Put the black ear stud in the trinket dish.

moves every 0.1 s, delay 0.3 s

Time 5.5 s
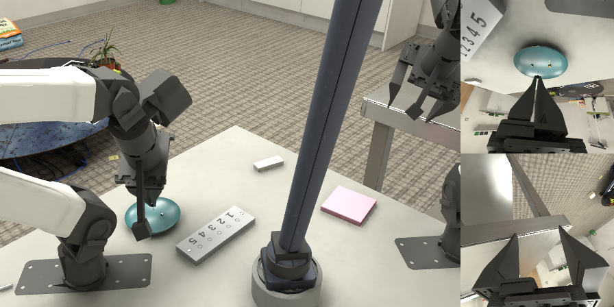C534 R587607452494583556408473530075 L465628404503588548400499507005

L500507500500500501500
L500508500
L500507500
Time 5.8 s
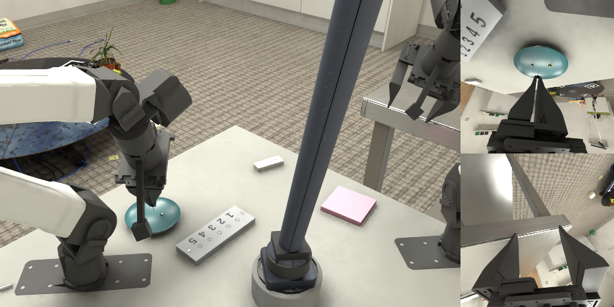C534 R587607452494583556408473530075 L465629404503588548400499508005

L501506500
L501504501500500500500
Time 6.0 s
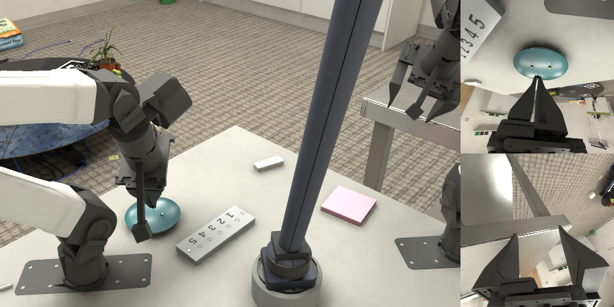C534 R587607452494583556408473530075 L465630404502588547400498508005

L501502501
hold
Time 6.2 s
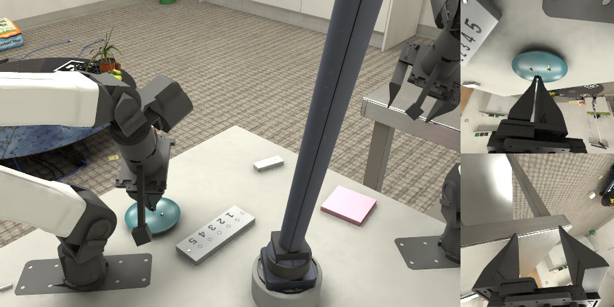C534 R587607452494583556408473530075 L465631404502588547400498508005

hold
L500501500500500500515
